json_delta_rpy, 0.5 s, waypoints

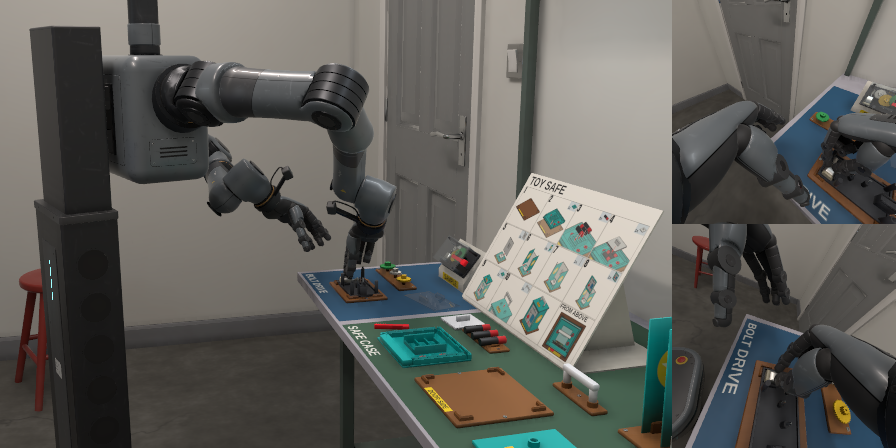R 426 -199 36, -17 11 -98, 57 82 -1, 0, tips 17 39 123, 24 55 124, 6 44 75, -13 40 67. L 387 -111 90, 33 -48 -81, -77 -63 7, 96, tips 17 13 122, 29 -106 123, 6 -107 125, -18 -107 121. Base. Camera -514 -1567 508, 54 82 -21, 84 -55 0

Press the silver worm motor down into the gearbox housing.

{"right": {"position": {"x": -1.8, "y": -0.4, "z": -13.7}, "grip": 0.01, "thumb": {"thumb_x": -0.6, "thumb_y": -3.7, "thumb_z": 1.0}, "index": {"index_x": -0.1, "index_y": 1.1, "index_z": 0.4}, "middle": {"middle_x": 0.0, "middle_y": 0.1, "middle_z": 0.5}, "ring": {"ring_x": 0.0, "ring_y": 0.1, "ring_z": 0.5}}, "left": {"position": {"x": 0.3, "y": 0.0, "z": -0.2}}}
